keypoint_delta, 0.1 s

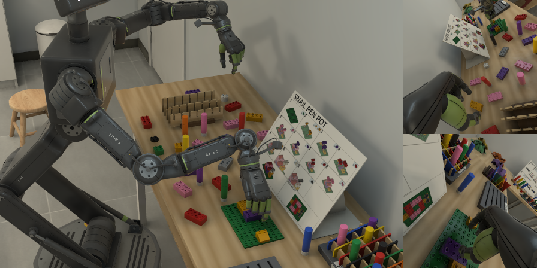R 191 1090 1265, -1 100 0, 35 0 -94, 26, tips 15 18 124, 15 75 125, 7 43 74, -10 40 66, -22 39 60. L 118 920 1891, -1 100 0, -59 -1 81, 26, tips 15 -18 124, 15 -75 125, 6 -44 74, -10 -40 66, -21 -39 59. Base. Camera 1143, 1 54 84, 100 -2 0

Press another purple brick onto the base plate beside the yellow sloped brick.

R499488507497500505503500495t500494500i500506500m500501500r500500500l500500499 L500500500497500504502500496t500500500i500500500m500500500r500500500l500500500 B500500500
